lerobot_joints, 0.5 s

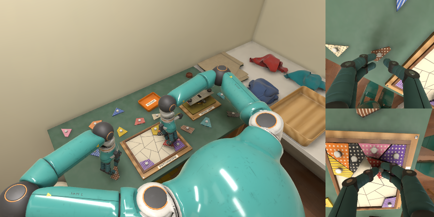R joints 109 46 -74 118 -89 89 92, 385 -29 45, -5 0 -100, -100 -8 5, 4, tips 0 -11 144, 12 10 145, -12 11 146. L joints 113 88 -86 132 -85 80 7, 393 252 61, -2 4 -100, 49 -87 -5, 16, tips 0 17 146, 12 -16 147, -12 -16 147. Torso joints 374. Base. Camera -82 312 882, 57 -38 -73, -56 -83 -1
{"right_j1.pos": 108.5, "right_j2.pos": 45.6, "right_j3.pos": -73.7, "right_j4.pos": 118.0, "right_j5.pos": -89.0, "right_j6.pos": 88.9, "right_j7.pos": 91.6, "right_grip.pos": 3, "right_thumb_x.pos": 0.0, "right_thumb_y.pos": -10.8, "right_thumb_z.pos": 144.2, "right_index_x.pos": 11.5, "right_index_y.pos": 10.4, "right_index_z.pos": 145.4, "right_middle_x.pos": -11.5, "right_middle_y.pos": 10.7, "right_middle_z.pos": 146.1, "left_j1.pos": 112.7, "left_j2.pos": 87.9, "left_j3.pos": -86.1, "left_j4.pos": 131.6, "left_j5.pos": -84.7, "left_j6.pos": 79.6, "left_j7.pos": 7.2, "left_grip.pos": 12, "left_thumb_x.pos": 0.0, "left_thumb_y.pos": 16.9, "left_thumb_z.pos": 145.7, "left_index_x.pos": 11.5, "left_index_y.pos": -15.9, "left_index_z.pos": 146.9, "left_middle_x.pos": -11.5, "left_middle_y.pos": -16.0, "left_middle_z.pos": 146.7, "t1.pos": 373.8, "forward.pos": 0.0, "left.pos": 0.0, "turn_left.pos": 0.0}

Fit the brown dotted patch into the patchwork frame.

{"right_j1.pos": 108.0, "right_j2.pos": 45.5, "right_j3.pos": -74.0, "right_j4.pos": 117.9, "right_j5.pos": -89.8, "right_j6.pos": 88.6, "right_j7.pos": 91.4, "right_grip.pos": 0, "right_thumb_x.pos": 0.0, "right_thumb_y.pos": -7.0, "right_thumb_z.pos": 143.0, "right_index_x.pos": 11.5, "right_index_y.pos": 7.7, "right_index_z.pos": 145.0, "right_middle_x.pos": -11.5, "right_middle_y.pos": 7.2, "right_middle_z.pos": 145.1, "left_j1.pos": 111.0, "left_j2.pos": 86.0, "left_j3.pos": -91.1, "left_j4.pos": 131.3, "left_j5.pos": -89.8, "left_j6.pos": 75.0, "left_j7.pos": 8.6, "left_grip.pos": 9, "left_thumb_x.pos": 0.0, "left_thumb_y.pos": 12.9, "left_thumb_z.pos": 145.7, "left_index_x.pos": 11.5, "left_index_y.pos": -11.9, "left_index_z.pos": 147.0, "left_middle_x.pos": -11.5, "left_middle_y.pos": -13.0, "left_middle_z.pos": 146.7, "t1.pos": 373.1, "forward.pos": 0.0, "left.pos": 0.0, "turn_left.pos": 0.0}
